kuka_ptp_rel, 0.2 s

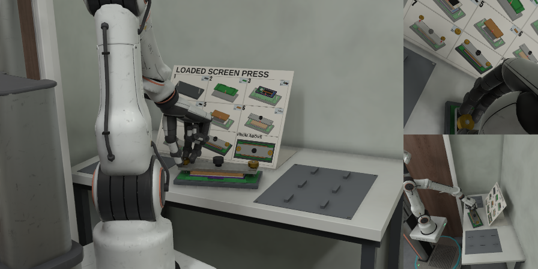R joints -41 -5 130 -54 36 62, 471 272 62, 1 0 -100, 100 8 1, 18, tips 20 46 176, 34 86 177, 8 85 178, -14 59 80, -31 59 73. Torso joints 433. Base. Camera -497 -710 519, 70 66 -27, 68 -73 -3

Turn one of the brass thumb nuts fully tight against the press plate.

PTP_REL {A1 -2.26, A2 1.78, A3 -1.83, A4 -3.95, A5 7.28, A6 7.58}
GRIP(3.4)
SET_ring({ring_x -0.1, ring_y 1.3, ring_z -0.8})
SET_little({little_x -0.5, little_y 0.7, little_z -1.0})
